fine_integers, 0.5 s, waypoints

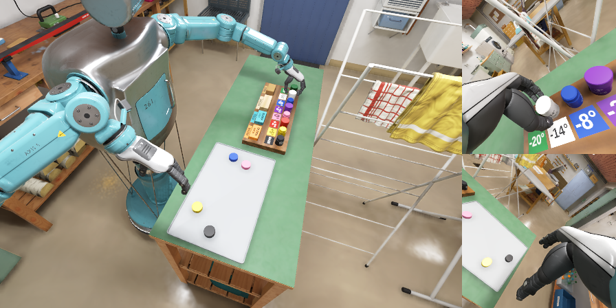R 368 -330 308, 0 0 -100, 100 0 0, 96, tips 15 -12 123, 21 106 124, 4 106 125. L 616 502 66, 2 -4 -100, -98 -20 -1, 46, tips 15 -17 124, 24 -78 126, 6 -76 125. Base. Camera 602 -576 797, -17 60 -78, 95 32 4
36843,-33027,30779,22216,22210,-17,9600,1505,-1202,12307,2120,10563,12425,405,10632,12533,61627,50224,6629,24224,-19766,589,4554,1488,-1650,12402,2377,-7763,12553,620,-7646,12490,0,0,0

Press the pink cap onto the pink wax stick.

36854,-33037,30765,22220,22210,-13,9600,1500,-1198,12308,2123,10560,12426,403,10630,12534,60786,45958,9835,24227,-19765,596,4903,1489,-1456,12404,2384,-7932,12552,657,-7848,12490,2,0,0
